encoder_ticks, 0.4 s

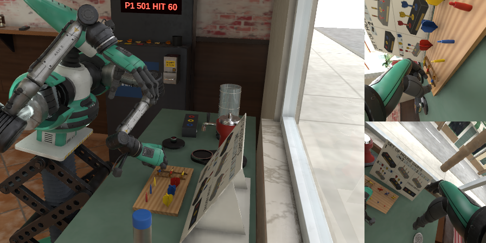R joints 112 79 -49 117 93 -105 36, 402 -326 406, 0 0 -100, 100 0 0, 96, tips 15 -12 123, 21 106 124, 4 106 125, -13 107 122, -28 104 102. L joints 99 -12 -110 91 56 -115 83, 407 -56 50, 3 70 -72, -100 6 1, 9, tips 15 -30 124, 16 -63 126, 6 -44 74, -10 -40 66, -22 -39 60. Torso joints 198. Base. Camera 662 -1153 669, -14 92 -36, 99 16 2
3318,2949,1486,3374,3102,848,2460,96,15,-12,123,21,106,124,4,106,125,-13,107,122,-28,104,102,3174,1907,792,3080,2683,742,2994,9,15,-30,124,16,-63,126,6,-44,74,-10,-40,66,-22,-39,60,198,0,0,2048

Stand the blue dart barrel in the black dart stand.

3317,2950,1486,3375,3102,849,2461,96,15,-12,123,21,106,124,4,106,125,-13,107,122,-28,104,102,3128,1910,790,3055,2641,741,2986,10,14,-29,125,15,-64,126,6,-44,74,-10,-40,66,-21,-39,59,198,0,0,2048
